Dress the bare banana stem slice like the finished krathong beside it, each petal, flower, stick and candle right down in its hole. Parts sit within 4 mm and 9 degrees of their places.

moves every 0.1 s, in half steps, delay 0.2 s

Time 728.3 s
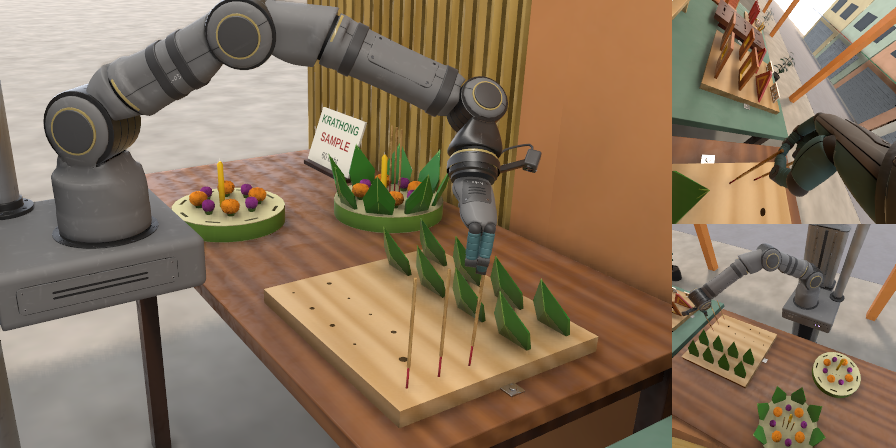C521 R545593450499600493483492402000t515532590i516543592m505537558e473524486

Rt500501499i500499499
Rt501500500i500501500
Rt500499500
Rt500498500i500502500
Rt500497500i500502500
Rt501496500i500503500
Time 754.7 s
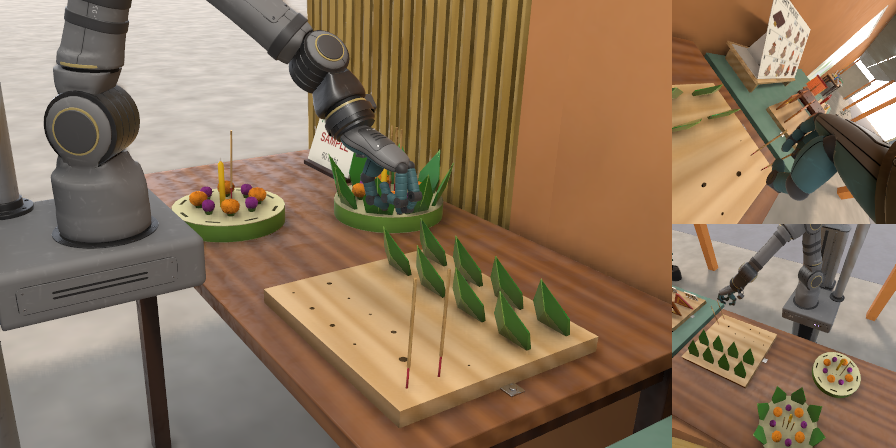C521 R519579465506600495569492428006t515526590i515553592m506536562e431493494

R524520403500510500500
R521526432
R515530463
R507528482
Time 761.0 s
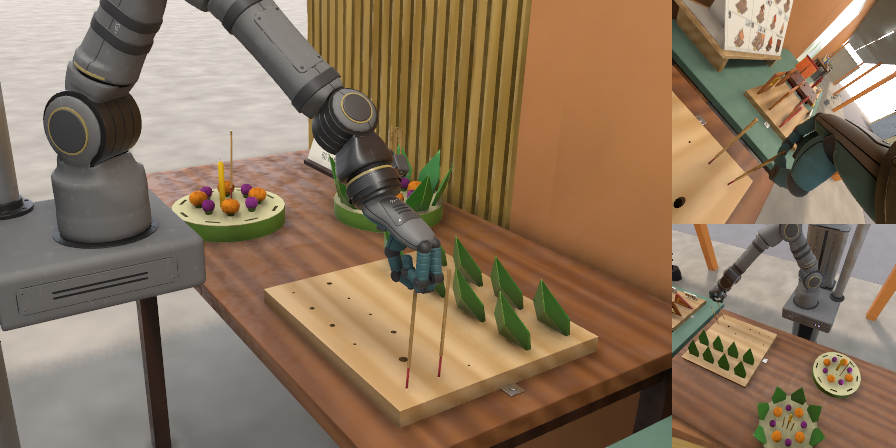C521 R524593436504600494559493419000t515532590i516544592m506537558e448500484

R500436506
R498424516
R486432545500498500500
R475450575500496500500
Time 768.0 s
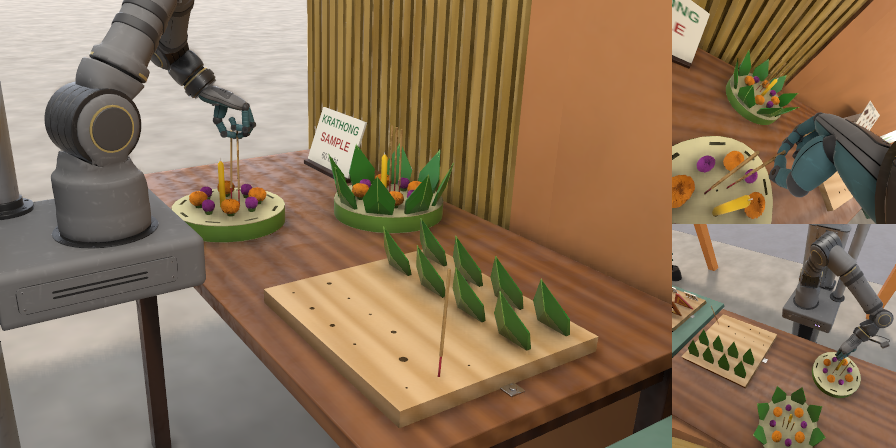C521 R454589594510599501598490483000t515532590i516544592m506537558e442506530

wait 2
Rt501501499i500499499
Rt501500500i500499500
Rt500499500i500501500
Rt500498500i500502500
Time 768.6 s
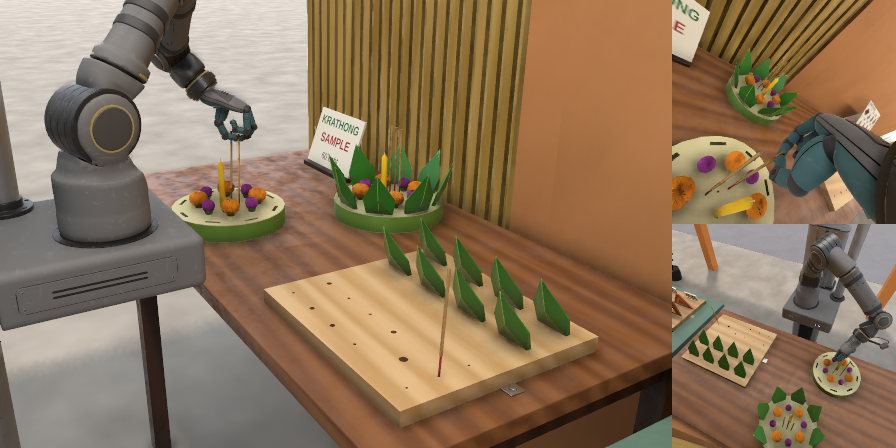C521 R455590595510599501598490482000t515532590i516544592m506537558e442507530

Rt500497500i500503500
Rt500497500i500503500
Rt499495500i499507500m500500502
Rt500498500i499506499m500500503
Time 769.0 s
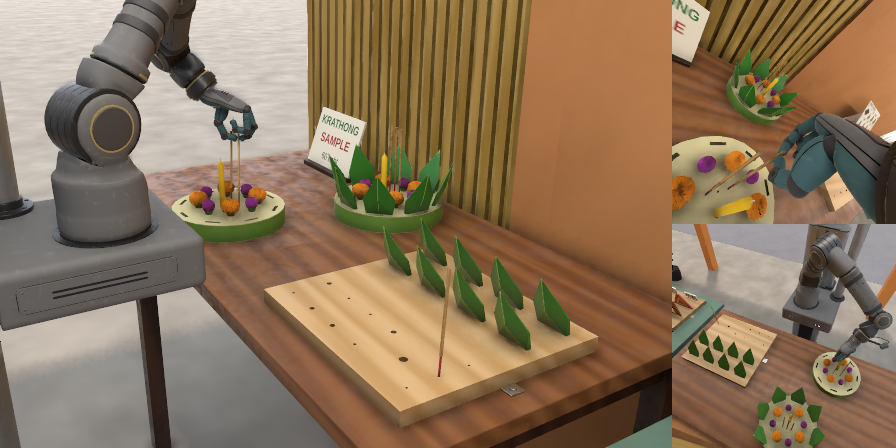C521 R455590595510599501598490482000t515529591i516546592m506537558e442507530

Rm500500504
hold
R501492497
R501478497
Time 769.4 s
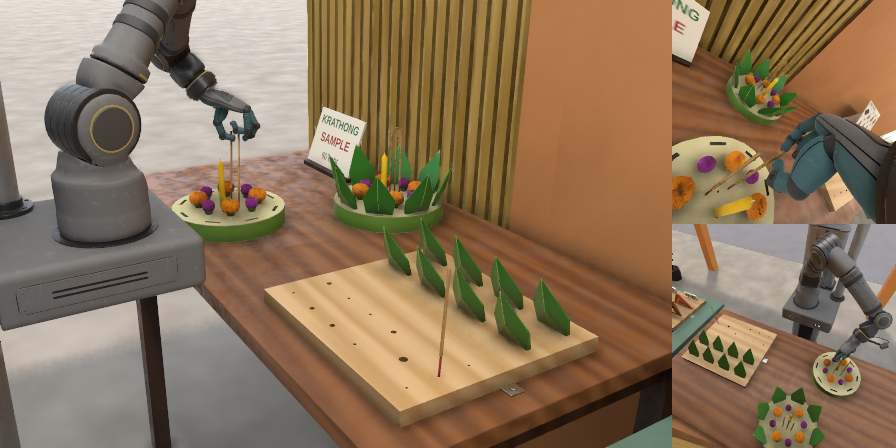C521 R455590594510599501598490482006t515526591i515553592m506536560e442507530

R506458493
R511442485
R524442464500504500500
R542456435500506500500
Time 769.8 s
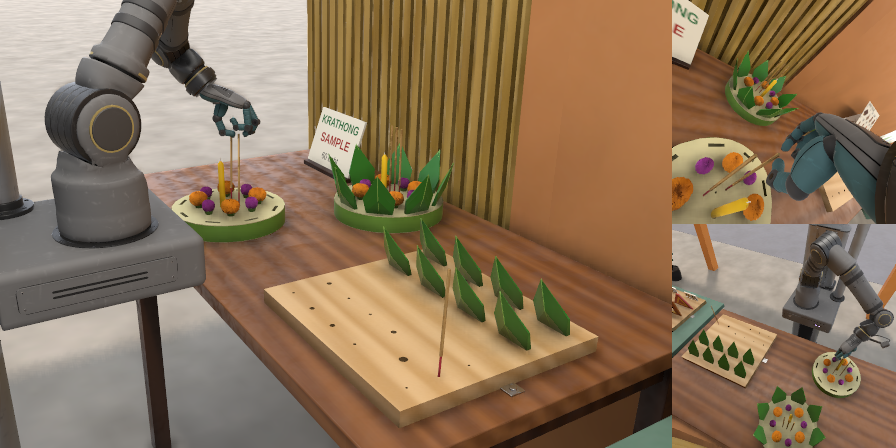C521 R455587594511599501598490482006t515526591i515553592m506537562e441505529

R563474406500512500500
R580488386500518500500
R591496377498524501500
R600500376498530501500
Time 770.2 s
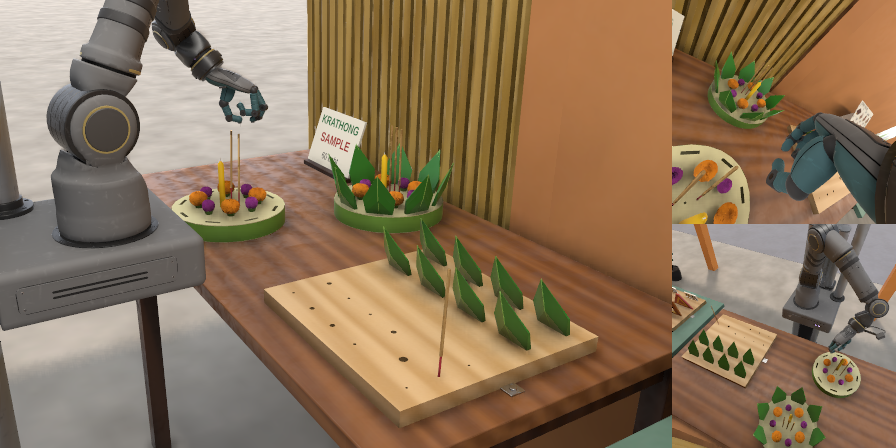C521 R461579585510599501597490480006t515526591i515553592m506537562e437498518

R603502379498532501500
R606502380500534500500
R603502379500536500500
R600502378499536503500
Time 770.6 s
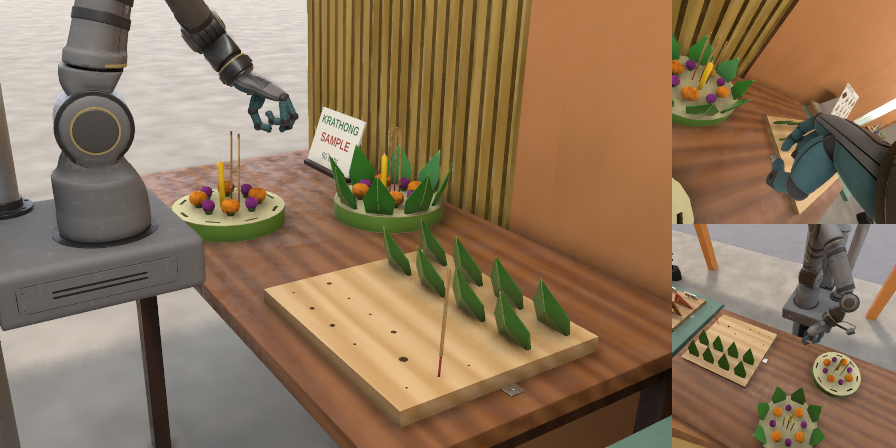C521 R477578564510599499593490464006t515526591i515553592m506537562e428493507

R597502375499536503500
R594502372498534501500
R587502366500534500500
R581502362500534500500
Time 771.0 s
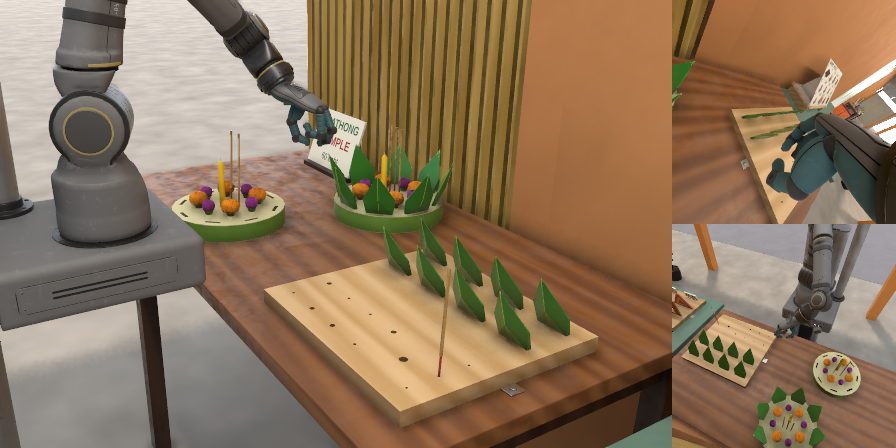C521 R495579542508600497583491445006t515526591i515553592m506537562e427493504

R573502359500536500500
R566502357498536501500
R558502354498536501500
R555502351498534501500
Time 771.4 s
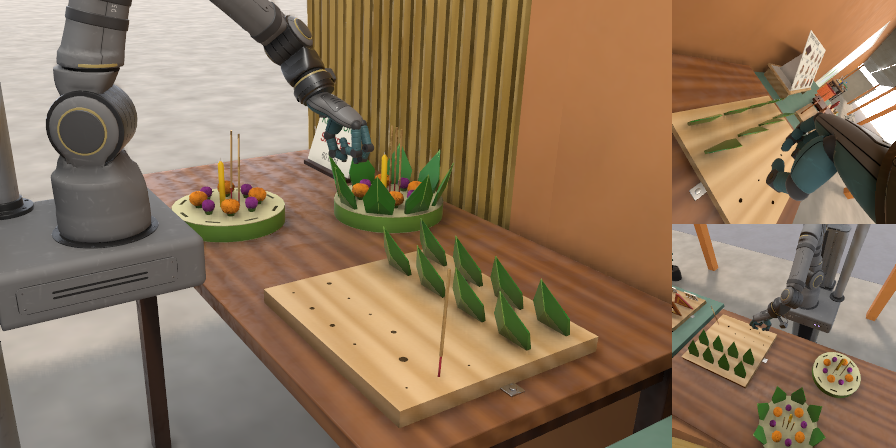C521 R507579521507600496572492431006t515526591i515553592m506537562e430493501

R549502349500534500500
R547502348500534500500
R545502349500534500500
R545502349498532501500e552522459
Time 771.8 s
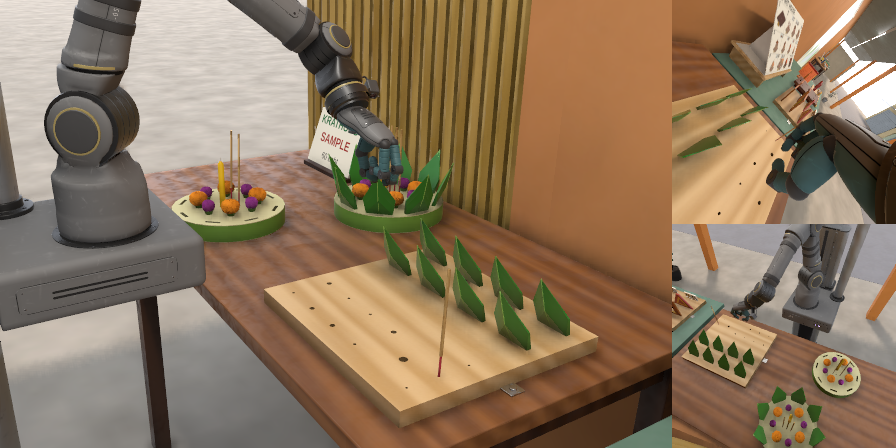C521 R518580492504600494553492416006t515526591i515553592m506537562e436494497

R548504350498530501500
R551506353497524499500
R551514368499518498500
R545524390499510498500
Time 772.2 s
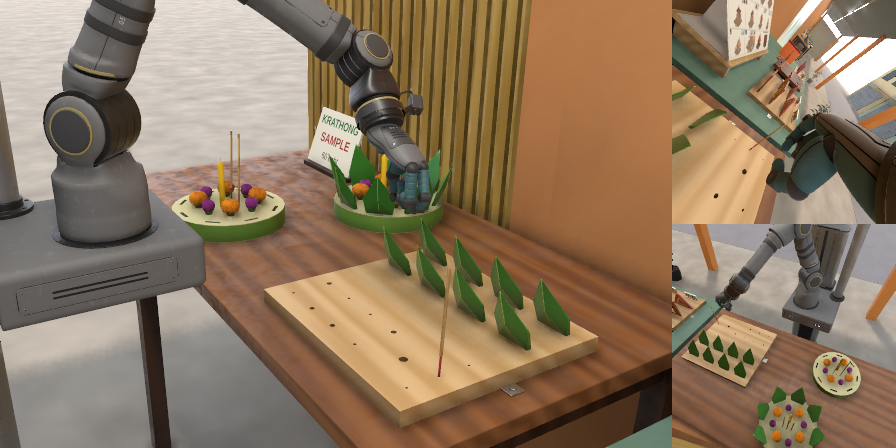C521 R526580466502600493536493407006t515526591i515553592m506537562e444498491

R535538424
R522550458
R509552485
R503544497
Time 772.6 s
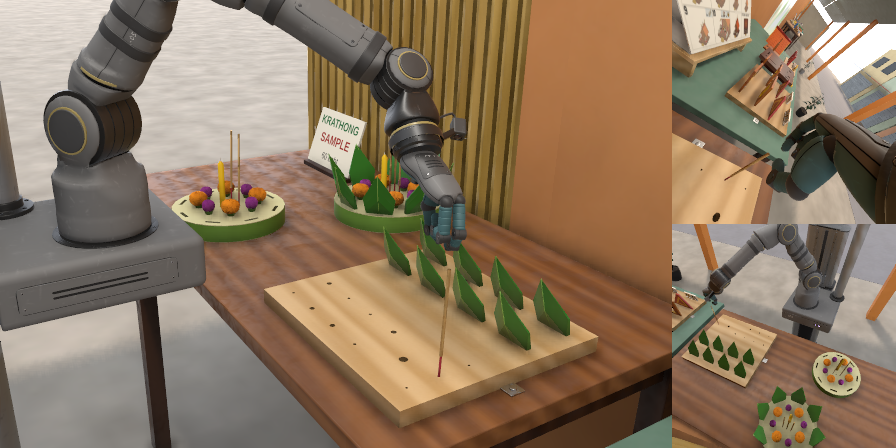C521 R534584445502600493527493404006t515526591i515553592m506537562e454504483

R500530500
R501514502
hold
hold
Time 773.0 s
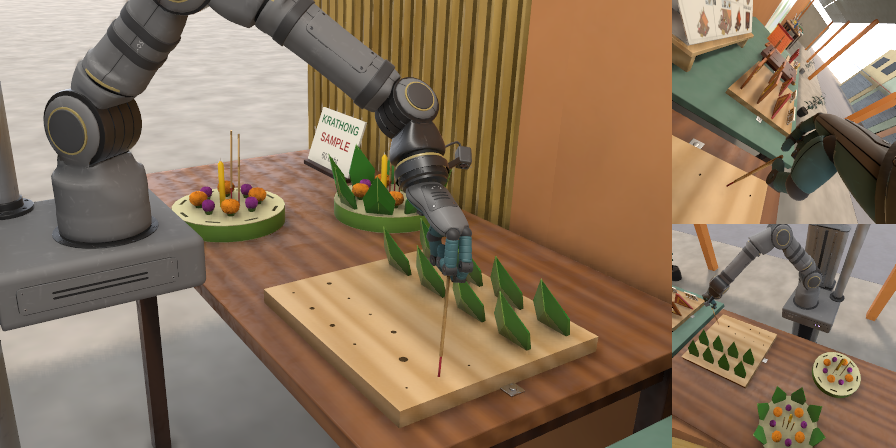C521 R535592442502600493528492404006t515526591i515553592m506537562e457507482

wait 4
R499500503
hold
hold
hold
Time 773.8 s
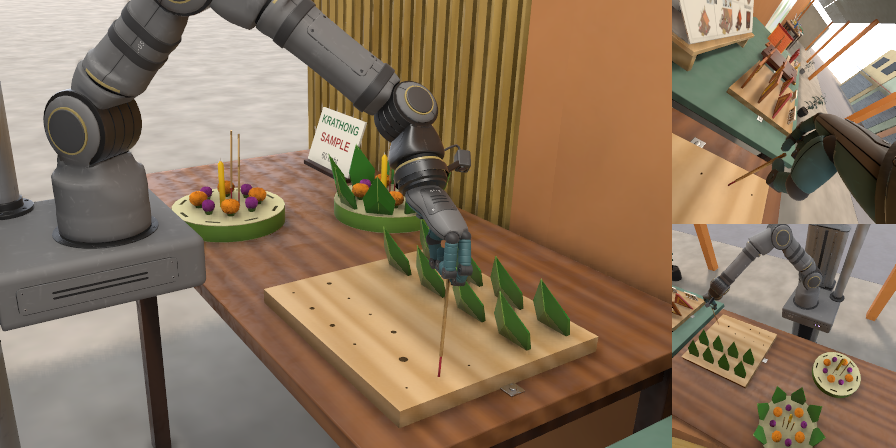C521 R535593443502600493528492404006t515526591i515553592m506537562e458507482

Rt500504500i500497500
Rt500506500i500495500
R503500501i500495500
Ri501495500
Rt500502500i501495500
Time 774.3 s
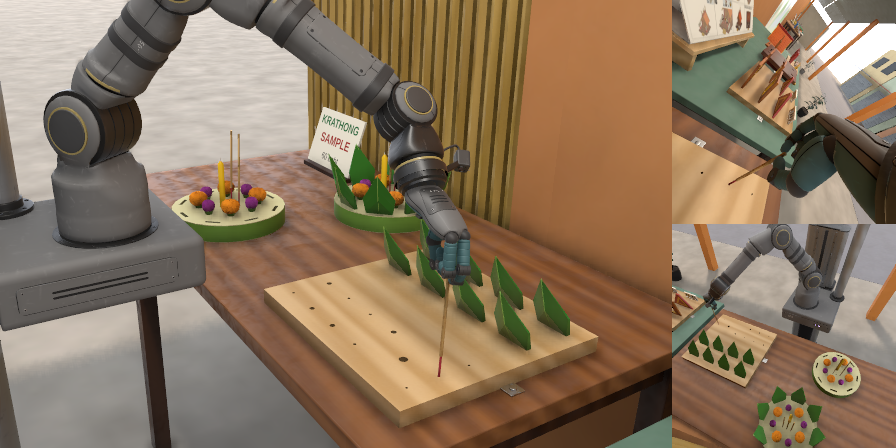C521 R535593443502600493528492404001t515530591i515550592m506537562e457507482

Rt500502500i501495500
Rt500499499i500499499
Rt500500498i500499498m499500499
Rt500501498m500500498
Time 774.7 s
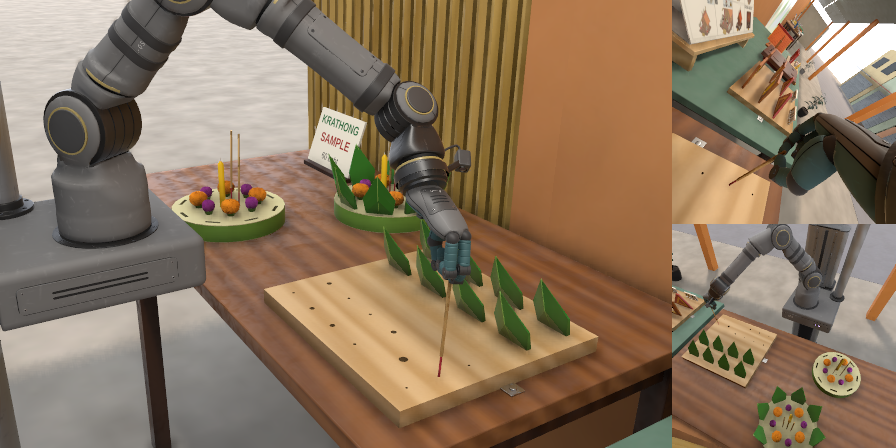C521 R535593443502600493528492404000t515532591i516546592m506537562e458507482

Rt500503499i500497499m500500497
Ri500498500
Rm500500498
Rm500500498
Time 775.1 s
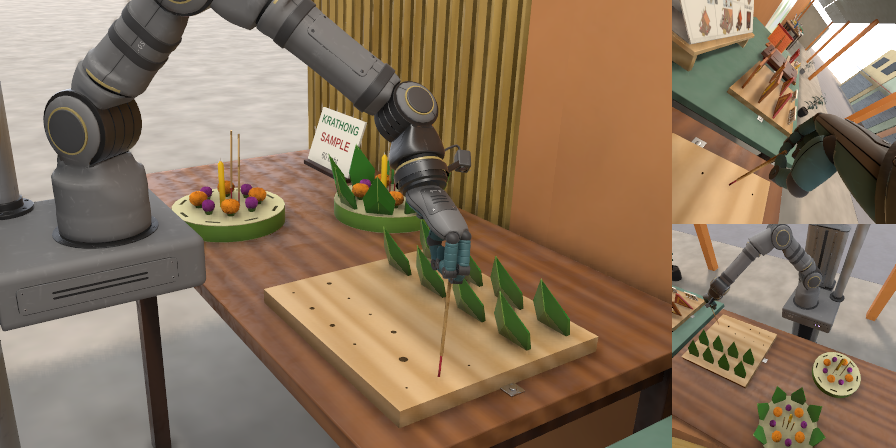C521 R535593443502600493528492404000t515532590i516545591m506537560e458507482

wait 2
R500480500
R501456502
R499428507
R493412520
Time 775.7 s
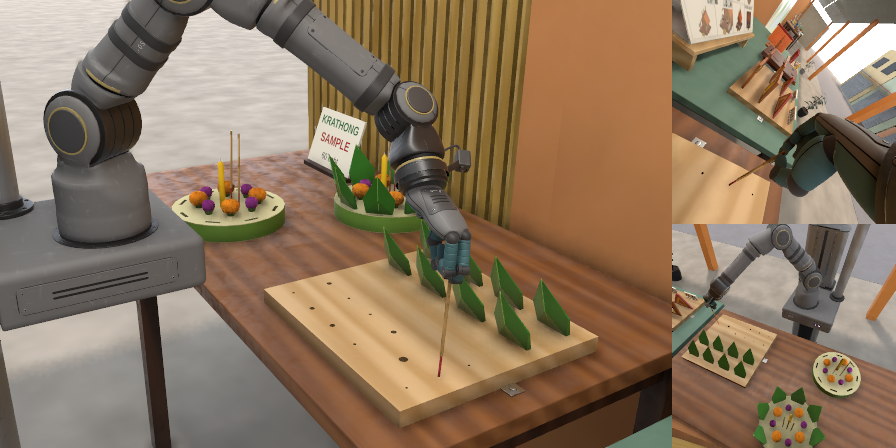C521 R535593443502600493528492404000t515532590i516545592m506537557e457507482

R479410548500496500500
R462416579500492500500
R445426608500484500500
R436434622500478500500
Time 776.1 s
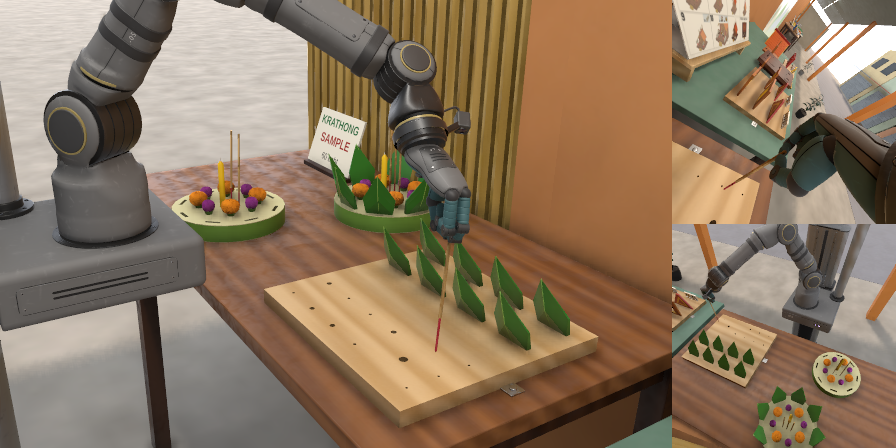C521 R534579446503600493528492404000t515532590i516545592m506537557e451502484

R433438630500470500500
R431440631501466502500
R431440631501460502500
R431442631501458502500
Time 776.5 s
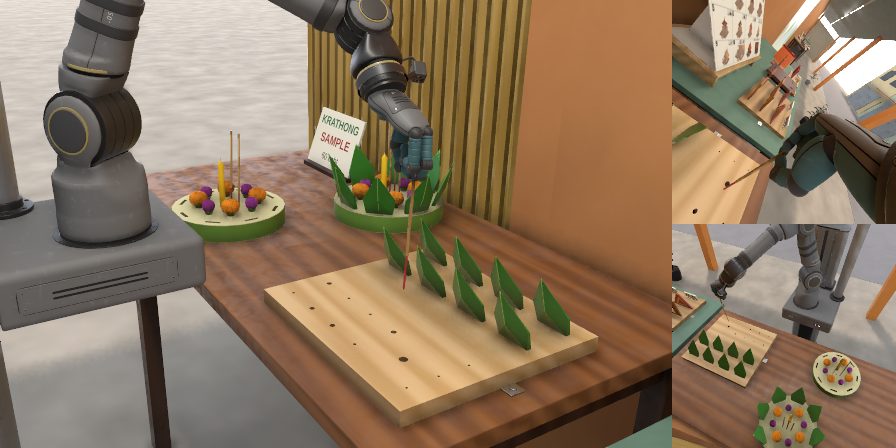C521 R525568463504600493537492408000t515532590i516545592m506537557e436494493

R434442632500456500500
R434440632500456500500
R434440632500456500500
R433440630503456501500e414516506
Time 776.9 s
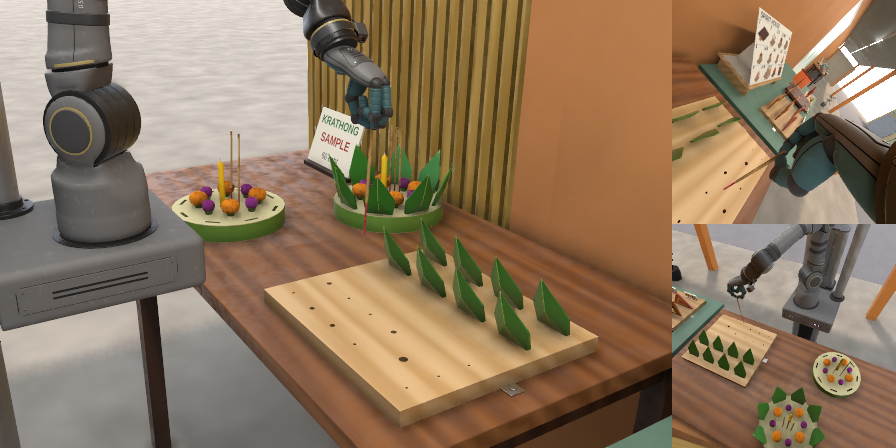C521 R512556489506600493560491421000t515532590i516545592m506537557e416492500

R433440630503454501500
R434440632503454501500
R432440633503454501500e468508461
R434440632501456502500e488502457
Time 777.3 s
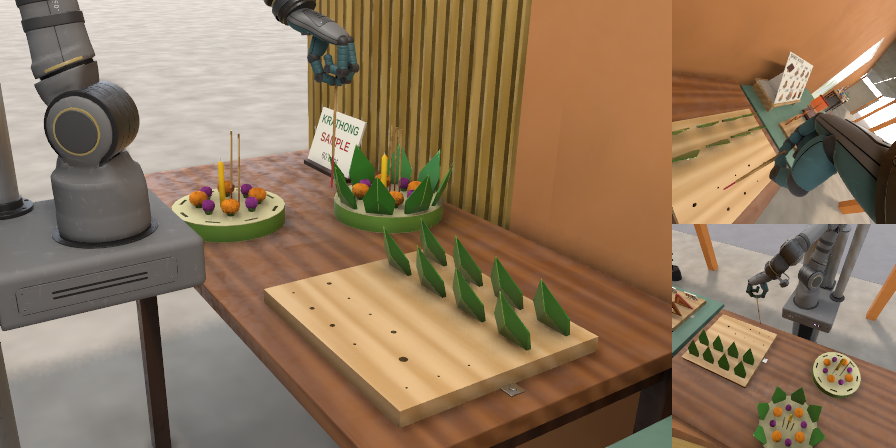C521 R502547509508600495577491437000t515532590i516545592m506537557e400494502

R434440632501456502500e507498456
R436440631502456499500e518494471
R434440632502454499500e523494484
R433440630503454501500e528492499
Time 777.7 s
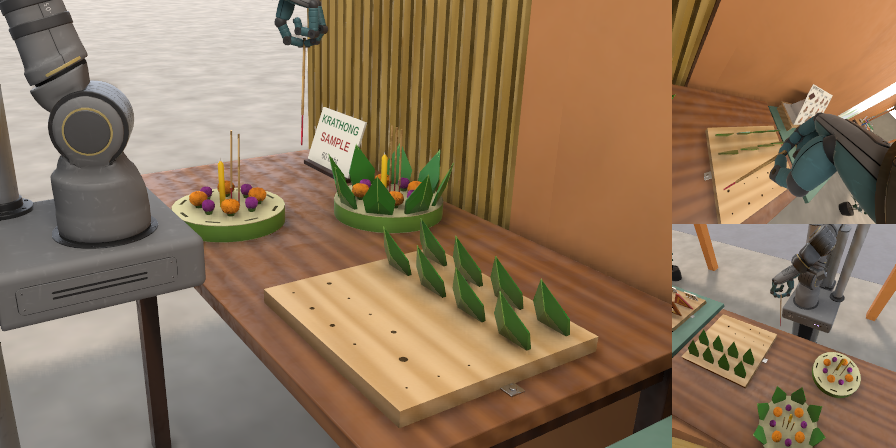C521 R490536532509600498591491460000t515532590i516545592m506537557e396495496

R433440630501454502500e535490511
R435442629503456501500
R435446629502456499500
R437458629503456501500
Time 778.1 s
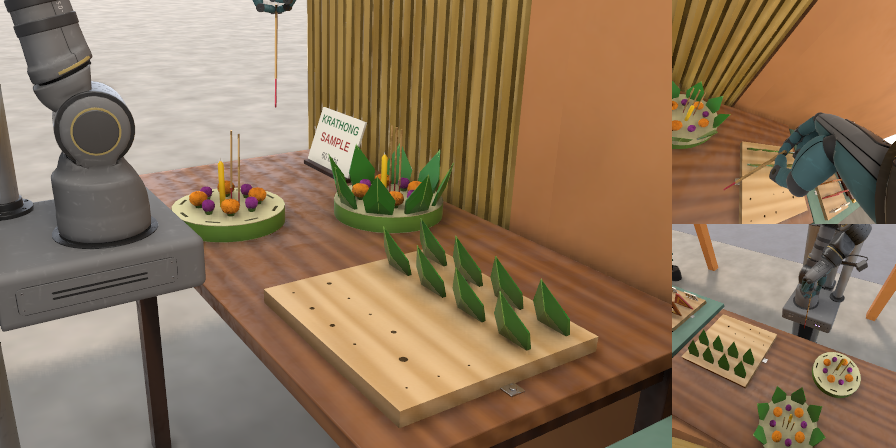C521 R476525558510600501599491489000t515532590i516545592m506537557e401494495

R440488621503458501500
R447526611503460501500
R454574593502460499500
R461610577502458499500
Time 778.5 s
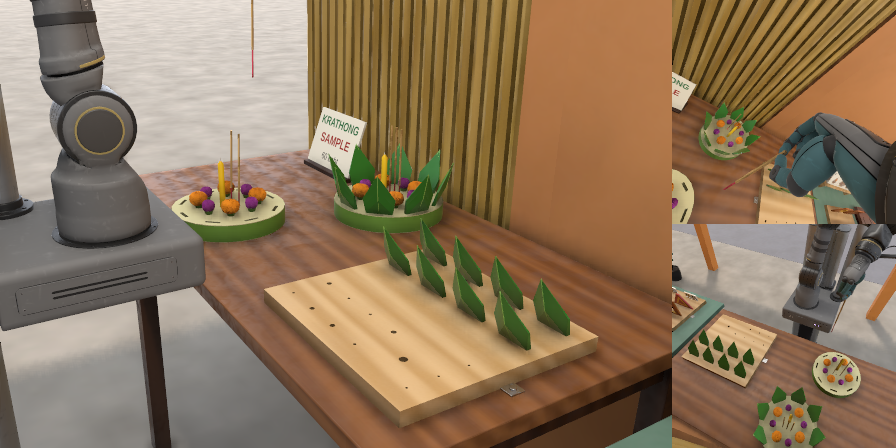C521 R465517580509600504598491515000t515532590i516545592m506537557e411492500

R471636555503458501500
R482648540503462501500
R491654525503468501500
R494656516503474501500
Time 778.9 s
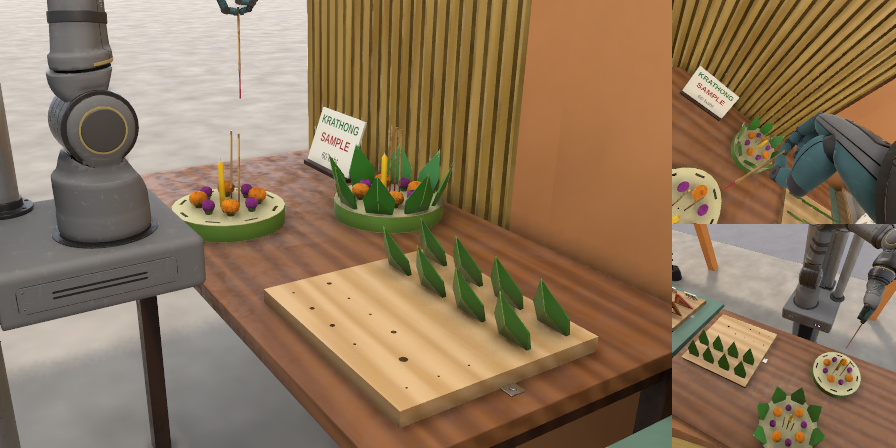C521 R457533595508599506592490538000t515532590i516545592m506537557e415492503

R497648508503480501500
R497632503501486502500
R499606503
R500582500500496500500
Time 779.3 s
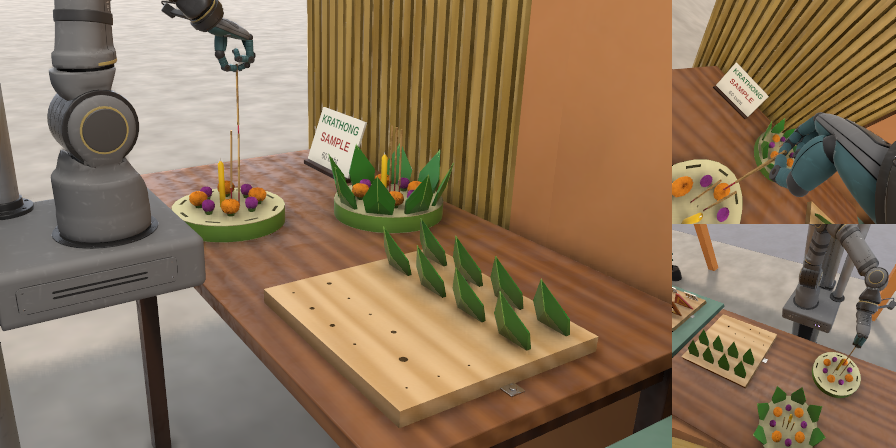C521 R455560599507599508584490554000t515532590i516545592m506537557e419492505

R502556499
R501538497
R502520499
hold
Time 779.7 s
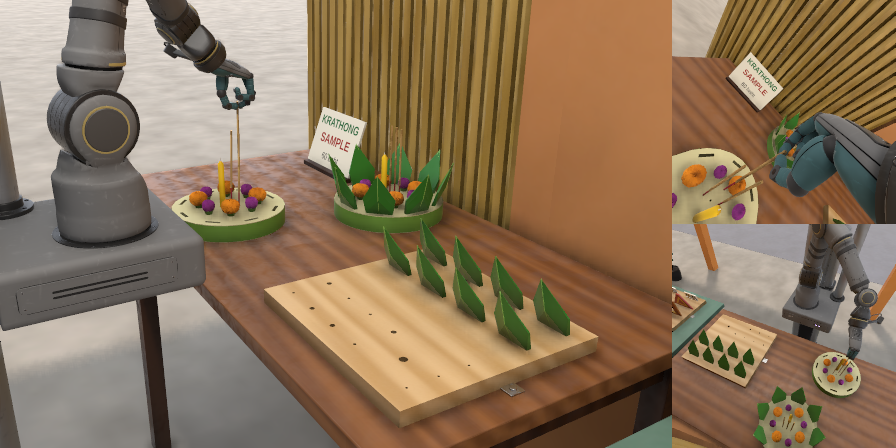C521 R455576600506599509582490557000t515532590i516545592m506537557e426494510

Rt501502500i501497499
hold
hold
hold
